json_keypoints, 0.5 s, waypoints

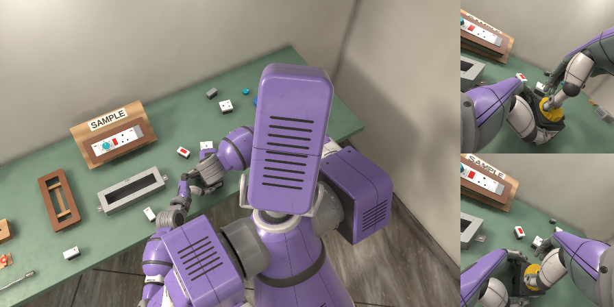R 444 5 79, 1 1 -100, 92 -40 1, 45, tips 23 22 125, 24 82 126, 7 82 126, -10 41 64. L 437 15 33, 2 -89 -45, -100 -2 0, 57, tips 16 -8 124, 21 -79 126, 4 -80 126, -12 -80 122. Base. Camera -155 229 1210, 47 -24 -85, -49 -87 -2
{"right": {"points": [442.6, 3.9, 199.2, 414.0, 18.1, 79.0, 473.7, -7.9, 79.4], "thumb": [23.3, 21.7, 124.5], "index": [24.1, 81.7, 125.9], "middle": [6.9, 81.9, 125.6], "ring": [-10.1, 41.0, 64.1]}, "left": {"points": [434.0, 121.6, 87.8, 398.3, 13.8, 33.4, 474.8, 15.6, 33.5], "thumb": [16.5, -7.8, 124.0], "index": [21.0, -78.9, 125.7], "middle": [3.8, -79.7, 125.7], "ring": [-12.4, -80.2, 121.6]}, "base": [0.0, 0.0, 0.000]}

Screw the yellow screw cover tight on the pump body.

{"right": {"points": [439.5, 1.7, 206.3, 397.0, 9.9, 86.6, 480.6, -5.8, 86.0], "thumb": [14.4, 6.6, 124.3], "index": [24.2, 86.1, 125.6], "middle": [5.8, 86.6, 125.5], "ring": [-10.1, 40.7, 66.2]}, "left": {"points": [436.0, 123.0, 89.8, 408.4, 15.5, 34.8, 469.8, 17.2, 34.9], "thumb": [17.8, -41.4, 118.0], "index": [20.5, -65.5, 123.6], "middle": [3.5, -71.4, 123.0], "ring": [-12.4, -76.6, 121.4]}, "base": [0.0, 0.2, 0.000]}
